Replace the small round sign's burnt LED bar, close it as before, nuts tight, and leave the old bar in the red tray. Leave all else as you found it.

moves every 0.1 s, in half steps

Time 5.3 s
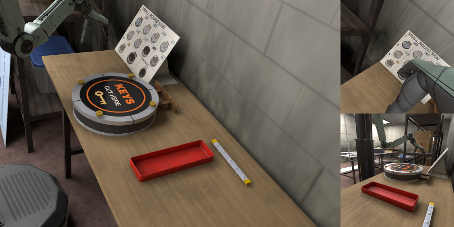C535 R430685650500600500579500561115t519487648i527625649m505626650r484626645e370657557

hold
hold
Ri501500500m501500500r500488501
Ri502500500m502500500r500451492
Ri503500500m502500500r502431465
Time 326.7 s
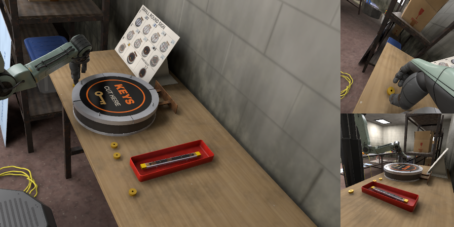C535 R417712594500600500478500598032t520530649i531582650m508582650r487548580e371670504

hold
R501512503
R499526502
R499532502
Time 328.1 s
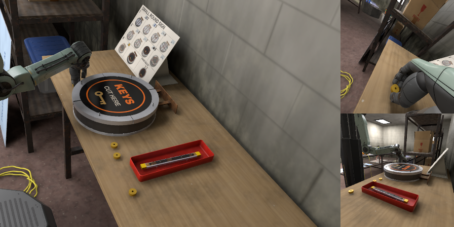C535 R417720594500600500479500598022t520535649i531576650m508576650r487548580e370670503

Rt500504500i500495500m500495500
Rt500499500i500500499m500495500
Rt500502499i500498499m500499499
Rt500508498i499496499m500499499r500500498
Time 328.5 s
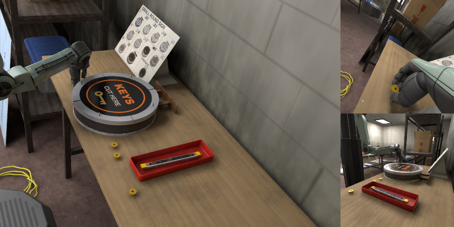C535 R417720594500600500479500598020t520535649i531574650m508573650r487548580e370670503

Rt501512497i499494499m500498498r500500496
R500498500m499497499
R500484500m499496499r500500496
R500466500t501509498i499494498r500500497
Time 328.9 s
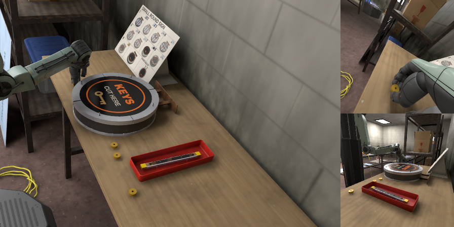C535 R417717594500600500479500598017t519537648i531574650m508572650r487549575e370670503

R501440498i499493498r500500497
R504418493500498500500r500501497
R508408484500494500500t501511497m500496498r500501497
R515410471499488502500t501512497i499493498r500501497
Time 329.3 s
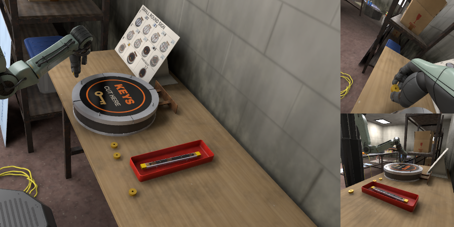C535 R418700592500600501476500597017t519537648i531574650m508572649r487549571e372669505

R525428452499480502500t502513497i499492498r500501497
R537450434499472502500m500496498
R542476420499466502500r500501498
R542496420497466501500r500502499
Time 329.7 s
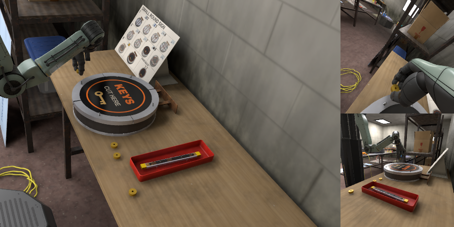C535 R425690579500600501458499591016t519537649i532574650m508572649r486551568e379668506

R530518445497476501500
R515528474497488501500
R504522491
hold
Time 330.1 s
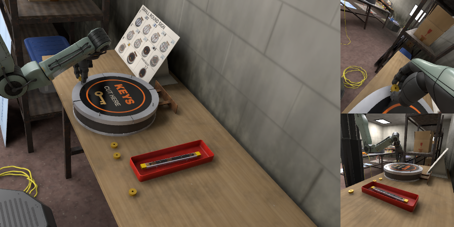C535 R429695571500600500448500586016t519537649i532574650m508572649r486552568e381668505

R500500500500500500500
R500500500
hold
R499502502
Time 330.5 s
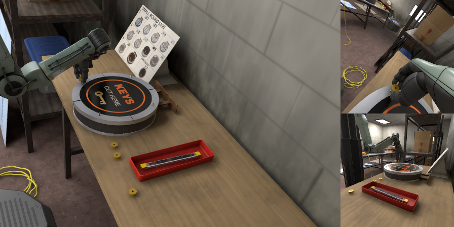C535 R429695571500600500448500585016t519537649i532574650m508572649r486552568e381668505

R497504501
R497508501
R500510500
R500510500
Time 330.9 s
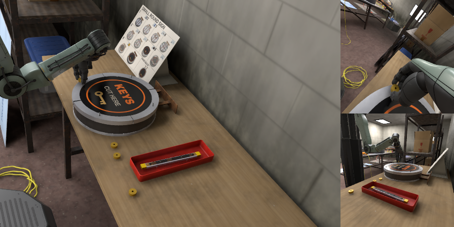C535 R428697572500600500448500585016t519537649i532574650m508572649r486552568e380668505

R500510500i498491497
R500510500
R500508500
R500506500
